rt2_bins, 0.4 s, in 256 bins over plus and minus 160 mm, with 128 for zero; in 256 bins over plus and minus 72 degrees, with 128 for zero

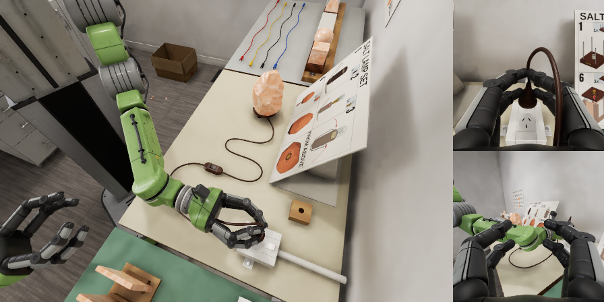R 464 -94 219, 11 98 14, 99 -11 -3, 49, tips 19 -33 147, 18 32 146, -18 32 147, -18 -32 147. L 699 161 134, 90 43 -5, 43 -90 1, 0, tips 19 3 145, 18 -8 148, -18 -15 146, -18 15 146. Base. Camera 759 45 590, -45 36 -82, 67 75 -4

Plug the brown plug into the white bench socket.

0 128 128 128 128 128 128 155 128 128 128 128 128 128 128 128 128 128 128 128 127 128 116 127 127 128 255 128 128 128 128 128 128 128 128 128 128 128 128 128 128 128
